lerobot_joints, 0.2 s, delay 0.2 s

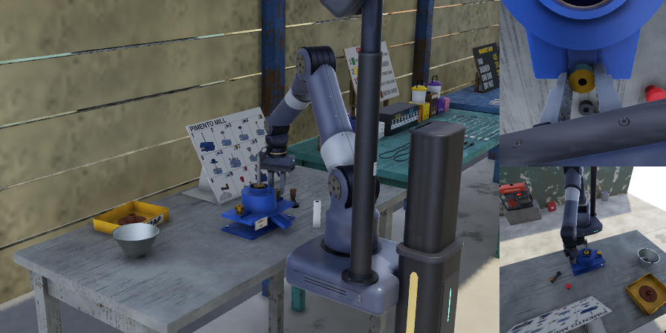R joints 27 42 86 0 53 -134, 479 -211 95, 0 -1 -100, 95 31 -1, 26. Torso joints 520. Base. Camera -799 1441 817, 62 -73 -29, -77 -64 -1
{"j1.pos": 26.6, "j2.pos": 41.8, "j3.pos": 85.7, "j4.pos": -0.4, "j5.pos": 52.5, "j6.pos": -134.3, "grip.pos": 24, "t1.pos": 519.6, "forward.pos": 0.0, "left.pos": 0.0, "turn_left.pos": 0.0}

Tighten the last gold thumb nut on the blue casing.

{"j1.pos": 26.6, "j2.pos": 41.9, "j3.pos": 85.8, "j4.pos": -0.6, "j5.pos": 52.2, "j6.pos": -82.8, "grip.pos": 0, "t1.pos": 519.6, "forward.pos": 0.0, "left.pos": -0.1, "turn_left.pos": 0.0}
